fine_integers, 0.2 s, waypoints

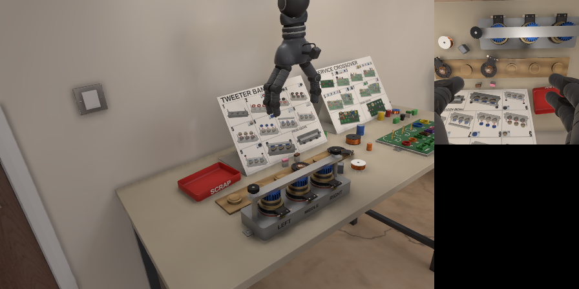R 763 -88 1137, 0 -1 -100, 26 96 -1, 127, tips 0 -76 177, 15 73 178, -15 73 178. Base. Camera 296 594 1382, 71 -58 -40, -66 -74 -11
76298,-8756,113741,4175,31107,-104,12685,0,-7636,17657,1517,7298,17811,-1517,7298,17811,0,0,0

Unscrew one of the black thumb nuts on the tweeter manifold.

74761,-2478,113325,6879,30669,20,11177,0,-7036,17657,1517,6098,17811,-1517,6098,17811,-3,12,3
